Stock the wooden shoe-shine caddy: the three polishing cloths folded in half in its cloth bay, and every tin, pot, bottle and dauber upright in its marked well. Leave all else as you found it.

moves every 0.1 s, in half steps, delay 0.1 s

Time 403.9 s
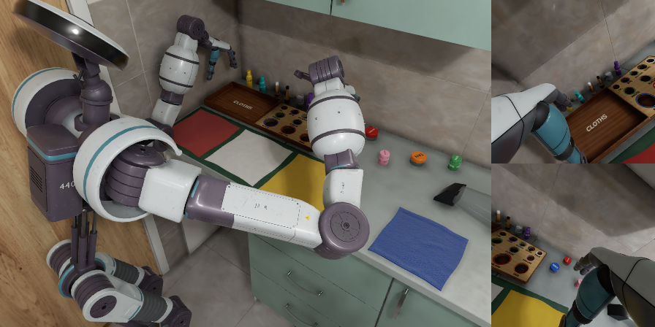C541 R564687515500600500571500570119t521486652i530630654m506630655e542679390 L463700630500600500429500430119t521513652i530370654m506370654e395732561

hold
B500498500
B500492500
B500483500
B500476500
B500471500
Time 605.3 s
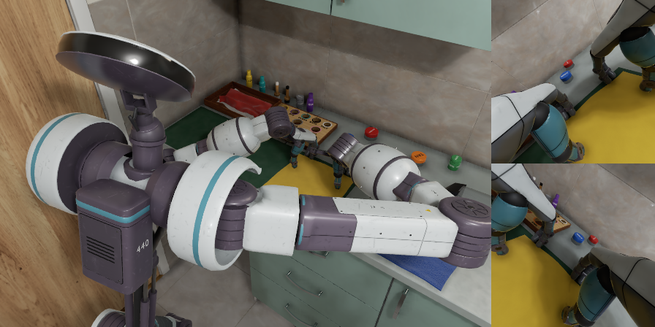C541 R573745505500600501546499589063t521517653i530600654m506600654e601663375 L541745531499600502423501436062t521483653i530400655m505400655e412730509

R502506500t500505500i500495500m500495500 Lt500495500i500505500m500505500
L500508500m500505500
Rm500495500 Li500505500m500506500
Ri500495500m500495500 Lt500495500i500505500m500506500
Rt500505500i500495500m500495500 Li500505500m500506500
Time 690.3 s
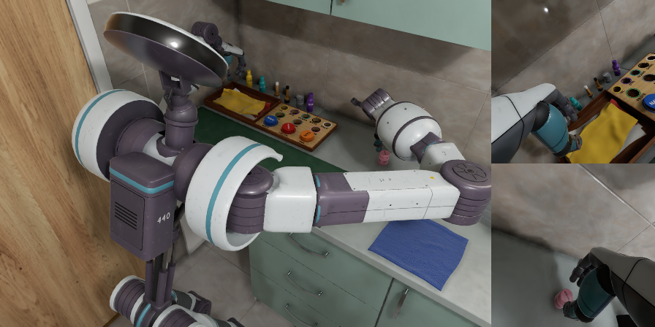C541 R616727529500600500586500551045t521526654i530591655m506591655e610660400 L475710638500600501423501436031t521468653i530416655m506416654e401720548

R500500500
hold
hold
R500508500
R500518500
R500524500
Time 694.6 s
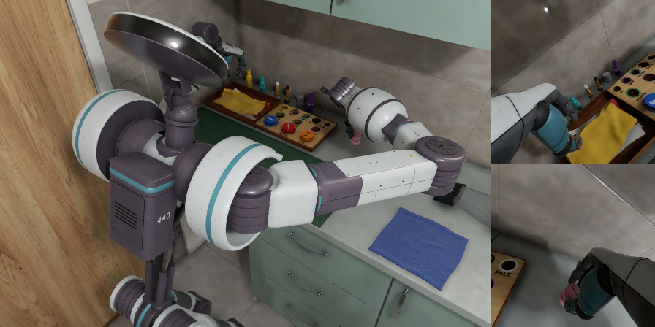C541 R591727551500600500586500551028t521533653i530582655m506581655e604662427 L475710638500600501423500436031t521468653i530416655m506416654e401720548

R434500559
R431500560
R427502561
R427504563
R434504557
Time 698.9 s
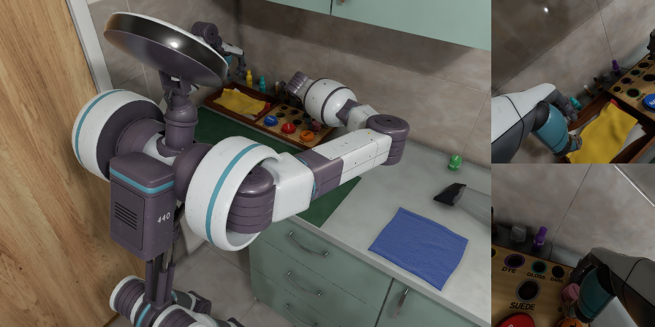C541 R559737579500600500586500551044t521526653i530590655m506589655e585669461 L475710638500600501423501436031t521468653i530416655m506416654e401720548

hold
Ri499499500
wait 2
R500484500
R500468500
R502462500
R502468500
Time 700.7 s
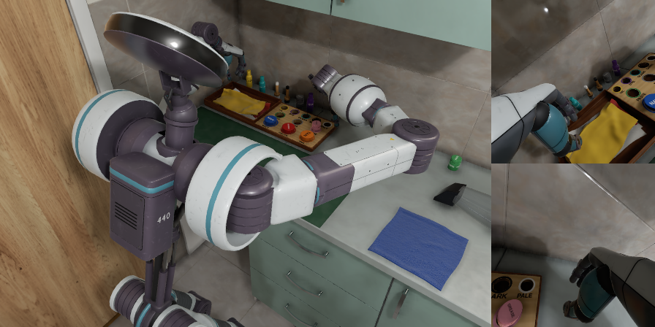C541 R586725563501600500593500537043t521526653i529589655m506589655e597662445 L475710638500600500423501436031t521468653i530416655m506416654e401720548

R594498447500514500500
R589498450500514498500
R582500455500514500500
R577500460498512500500
R576500464498512500500
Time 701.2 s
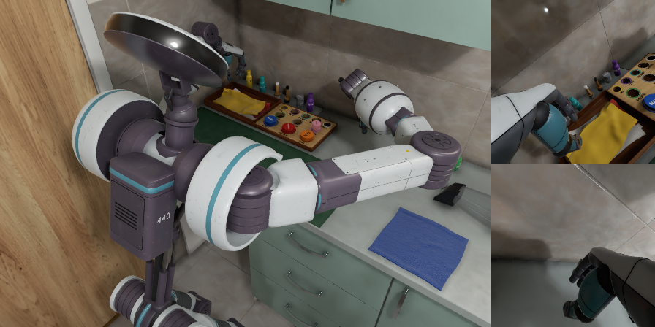C541 R610725549500600500597500524043t521526653i529589655m506589655e603661430 L475710638500600501423501436031t521468653i530416655m506416654e401720548

R576500466500512500500
R576500464500512498500
R576500466500512498500i500501500m500501500
R578500466500512500500
R578500466500512500500
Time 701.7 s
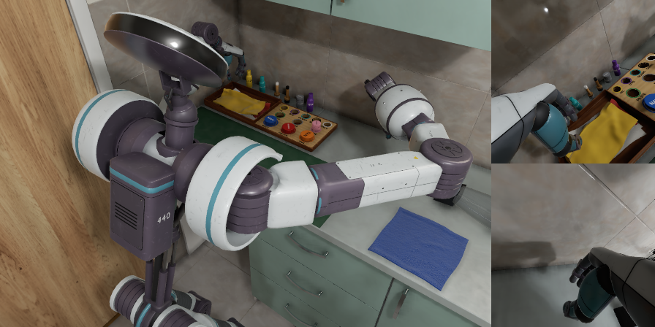C541 R633725539500600500599500512043t521526653i529590655m506590655e607660420 L475710638500600501423501436031t521468653i530416655m506416654e401720548

R578500466500512498500
R578500466500512498500
R575500468500512500500
R575500468500512500500
R576500466500512498500
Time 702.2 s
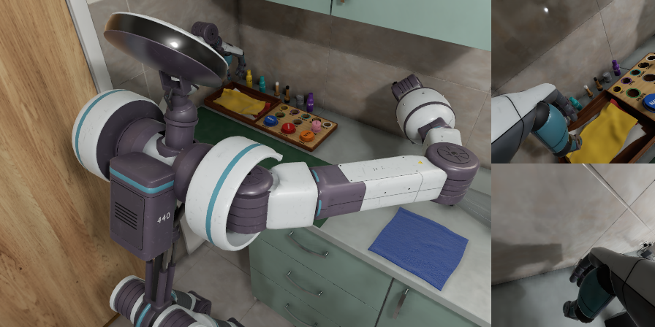C541 R654725530499600500600501501044t521526653i529590655m506590655e608660416 L475710638500600501423501436031t521468653i530416655m506416654e401720548

R576502466500512498500
R569504468500512498500
R563508471500510498500
R554508476500508498500
R545506478500508500500
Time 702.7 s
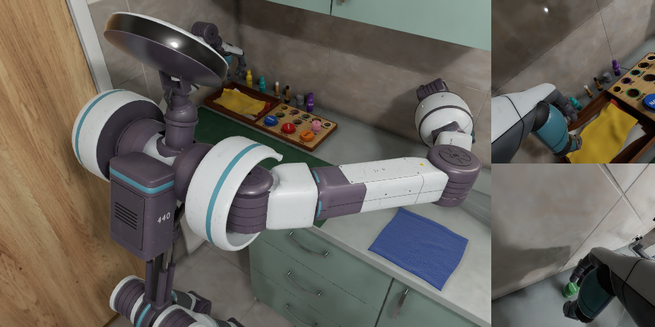C541 R672727521500600500600500491044t521526653i529590655m506590655e608661414 L475710638500600501423501436031t521468653i530416655m506416654e401720548

R536504484
R527504489500504498500
R516502493
hold
hold
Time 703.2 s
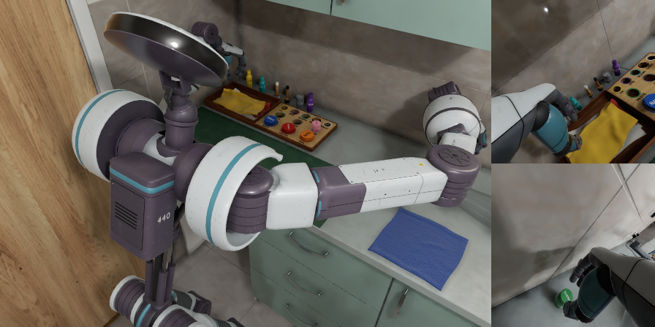C541 R678727519500600500599500488044t521526653i529590655m506590655e608661415 L475710638500600501423501436031t521468653i530416655m506416654e401720548

R500500500
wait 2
R500508500
R498516500
R498524500
R500526500
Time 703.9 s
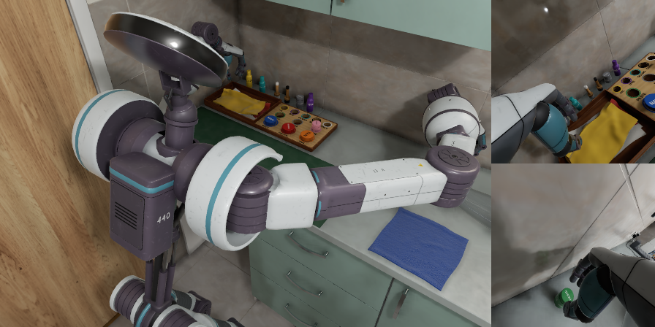C541 R678730519500600500599500488044t521526653i529590655m506590655e608662415 L475710638500600501423501436031t521468653i530416655m506416654e401720548

R500528500
R500526500
R500524500
R500520500
hold
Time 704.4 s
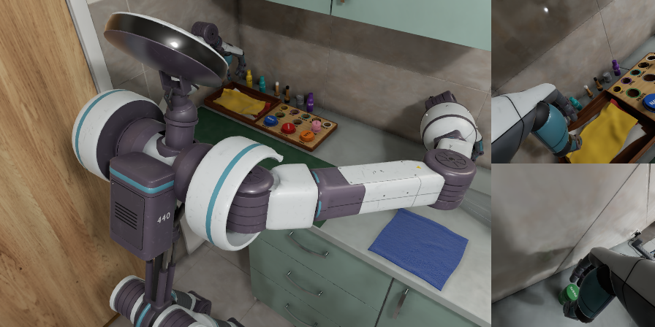C541 R678737519500600500599500488044t521526653i529590655m506590655e607665416 L475710638500600501423501436031t521468653i530416655m506416654e401720548

hold
R500500500
hold
Rt500502500i500497500m500498500
Rt500505500i500494500m500494500
Rt500505500i500494500
Rt500505500i500494500m500494500
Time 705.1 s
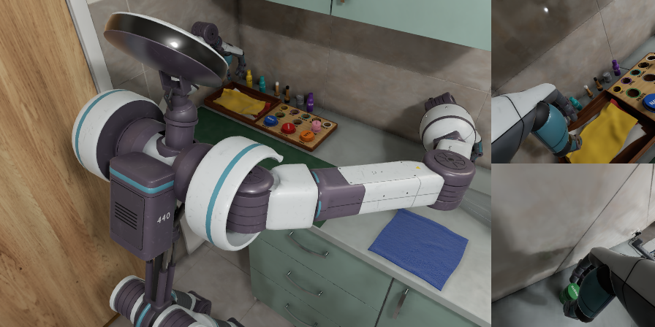C541 R678737519500600500599500488037t521529653i529586655m506587655e607665416 L475710638500600501423501436031t521468653i530416655m506416654e401720548

Rt500504500i500493500m500494500
Rt500504500i500497500m500494500
Rt500499500i500499500m500494500
Rt500504499i500496499m500499499
Rt501509498i500493498m500499498
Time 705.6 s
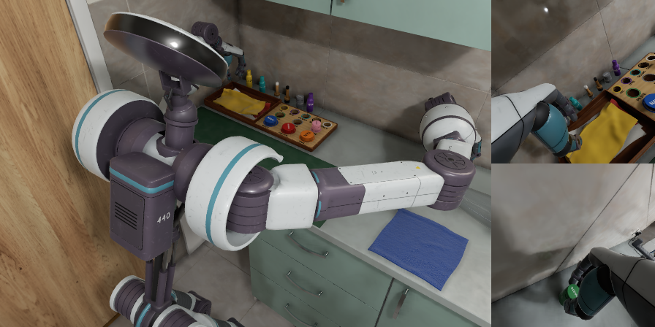C541 R678737519500600500599500488031t522530654i529582655m506580655e607665416 L475710638500600501423501436031t521468653i530416655m506416654e401720548

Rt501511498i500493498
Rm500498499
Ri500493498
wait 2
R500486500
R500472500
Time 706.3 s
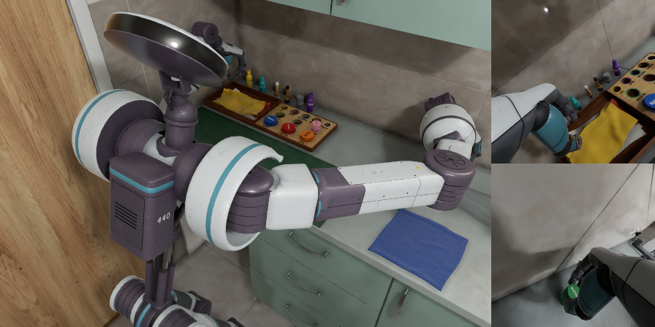C541 R678737519500600500599500488029t522532653i530581655m506581654e607665416 L475710638500600501423501436031t521468653i530416655m506416654e401720548

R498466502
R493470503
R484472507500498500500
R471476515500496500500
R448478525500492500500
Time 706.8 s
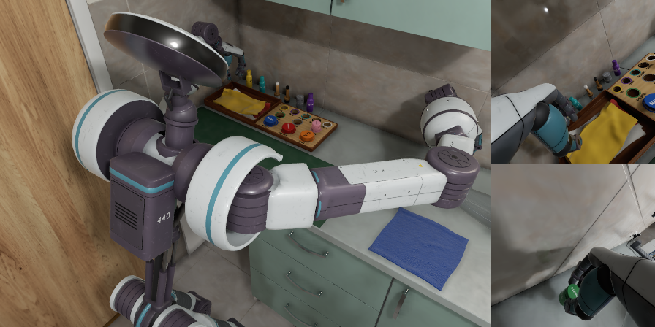C541 R676729520500600500599500489029t522532653i530581655m506581654e608662415 L475710638500600500423501436031t521468653i530416655m506416654e401720548

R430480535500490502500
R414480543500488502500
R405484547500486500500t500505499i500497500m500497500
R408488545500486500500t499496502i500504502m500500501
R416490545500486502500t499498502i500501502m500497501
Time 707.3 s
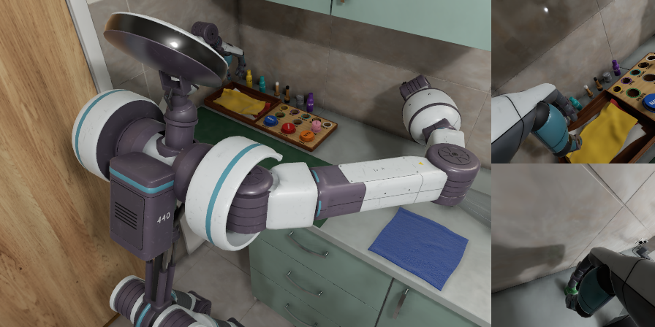C541 R655724530501600500600499499014t523542652i530573653m506578654e608660415 L475710638500600500423500436031t521468653i530416655m506416654e401720548

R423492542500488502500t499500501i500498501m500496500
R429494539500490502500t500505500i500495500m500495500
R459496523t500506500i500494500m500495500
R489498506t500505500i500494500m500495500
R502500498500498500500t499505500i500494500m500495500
